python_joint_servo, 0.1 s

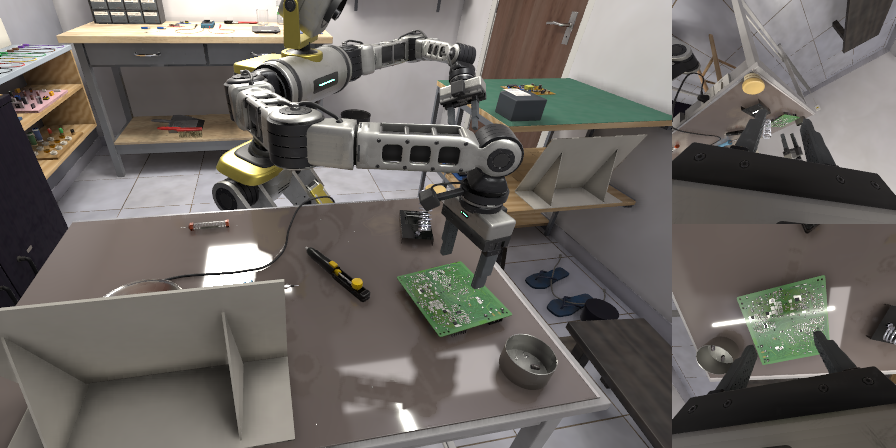R joints 96 39 -94 62 -86 92 153, 565 -304 825, 0 0 -100, -76 64 0, 80. L joints 100 72 -92 120 -71 51 124, 436 169 895, 33 -62 -71, 90 -1 44, 48. Torso joints 243. Base. Camera 609 -846 1242, -39 72 -57, 87 49 3
right.servo_j([1.676, 0.686, -1.636, 1.079, -1.500, 1.612, 2.663])
right.gripper.move(0.080)
left.servo_j([1.748, 1.255, -1.609, 2.090, -1.240, 0.896, 2.169])
left.gripper.move(0.048)
torso.move(0.243)
base.move(0.000, 0.000, 0.000)

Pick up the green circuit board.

right.servo_j([1.648, 0.686, -1.640, 1.089, -1.508, 1.583, 2.672])
left.servo_j([1.748, 1.253, -1.609, 2.088, -1.240, 0.897, 2.170])
